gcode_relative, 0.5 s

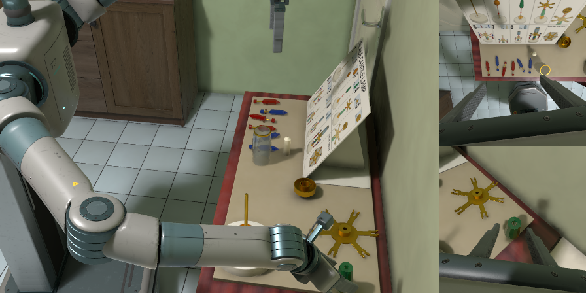R 822 -483 65, 55 32 -77, 50 -86 0, 62. L 706 119 342, 0 0 -100, 0 -100 0, 128. Camera 592 -1168 988, -3 78 -63, 100 2 -2

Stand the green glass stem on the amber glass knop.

T1 G91 G1 X6.7 Y3.8 Z-19.6
T2 G91 G1 X-0.1 Y0.1 Z0.0
